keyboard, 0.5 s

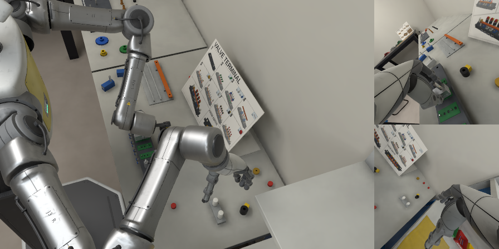R 113 852 423, -8 95 -30, 83 23 50, 104, tips 9 -10 133, 25 112 135, 6 113 135, -11 113 131. L -154 1149 813, -3 100 2, 36 3 -93, 19, tips 15 -31 134, 26 -65 136, 7 -67 136, -11 -46 60. Base. Camera 1221, 2 80 60, 100 -2 0

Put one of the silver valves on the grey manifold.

L> f9 x14
